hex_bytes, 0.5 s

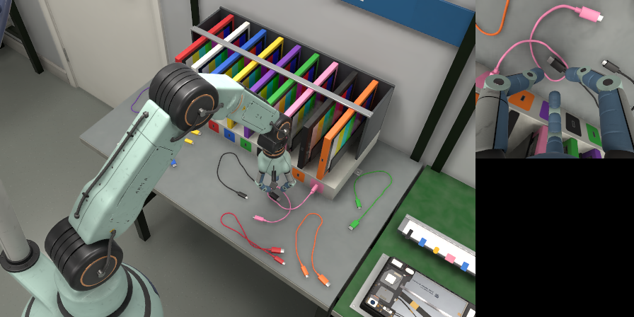R 102 1136 793, 9 100 -3, -83 9 55, 33, tips 0 -24 146, 21 12 146, -22 12 146. Base. Camera 1205, -1 79 62, 100 1 0

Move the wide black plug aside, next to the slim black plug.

7EE81390970E84C979C3A800800800800800800800800800800800800
